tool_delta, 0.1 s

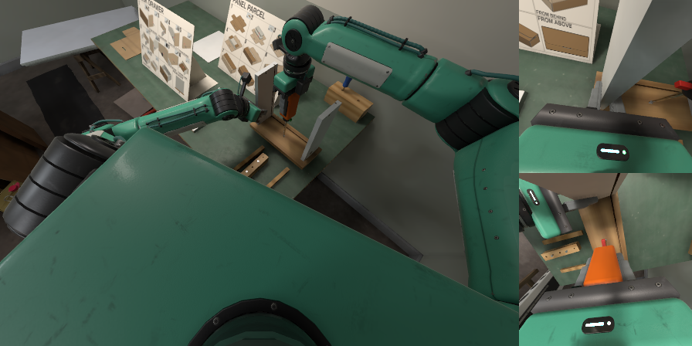R 95 418 435, 1 100 0, 77 0 64, 42. L 10 519 517, 56 64 53, 70 -2 -71, 15. Base. Head 28 65. Camera 618, 0 91 42, 100 0 0

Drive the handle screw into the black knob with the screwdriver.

R499501506500500500490 L501501499498501498486 B500500500 E501500
